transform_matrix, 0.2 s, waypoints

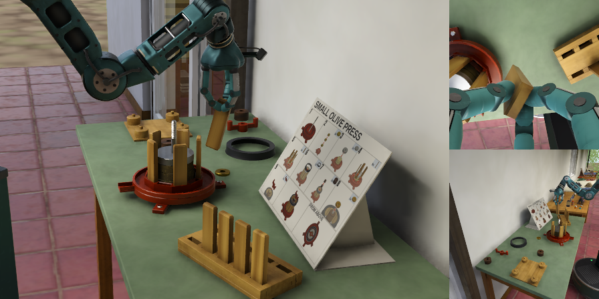R 443 -272 294, 2 -2 -100, -99 -17 -1, 5, tips 0 -19 152, 6 4 149, -6 3 149. Base. Camera -813 -987 723, 82 46 -35, 50 -87 3
matrix: 0.165 -0.986 0.017 0.443 -0.986 -0.165 -0.020 -0.272 0.023 -0.013 -1.000 0.294; gripper: 0.005; thumb: 0.000 -0.019 0.152; index: 0.006 0.004 0.149; middle: -0.006 0.003 0.149
base: 0.000 0.000 0.000

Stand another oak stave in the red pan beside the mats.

matrix: 0.242 -0.970 0.027 0.470 -0.970 -0.242 -0.002 -0.231 0.009 -0.026 -1.000 0.313; gripper: 0.018; thumb: 0.000 0.016 0.127; index: -0.011 -0.016 0.131; middle: 0.012 -0.018 0.130
